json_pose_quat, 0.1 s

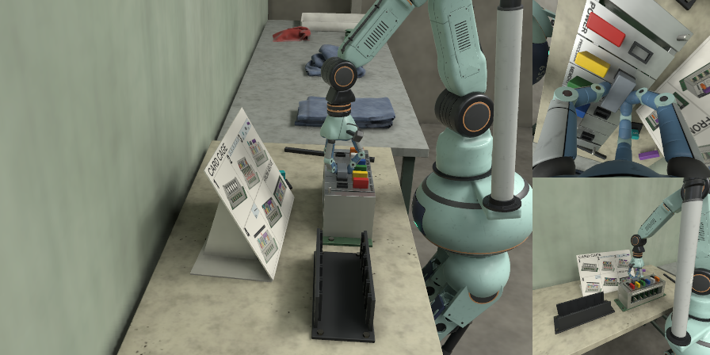R 302 132 1004, -6 6 -100, 100 0 -6, 16, tips 0 -24 144, 5 11 139, -4 11 138. Base. Camera 378 1618 1668, 7 -90 -42, -100 -8 1
{"arm": {"position": [0.302, 0.132, 1.004], "rotation": [0.040, -0.709, -0.704, 0.001], "gripper": 0.016, "thumb": [0.000, -0.024, 0.144], "index": [0.005, 0.011, 0.139], "middle": [-0.004, 0.011, 0.138]}, "base": [0.000, 0.000, 0.000]}

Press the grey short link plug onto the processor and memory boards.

{"arm": {"position": [0.302, 0.132, 0.988], "rotation": [0.041, -0.708, -0.705, 0.004], "gripper": 0.038, "thumb": [0.000, 0.020, 0.112], "index": [-0.027, -0.015, 0.100], "middle": [0.026, -0.015, 0.101]}}
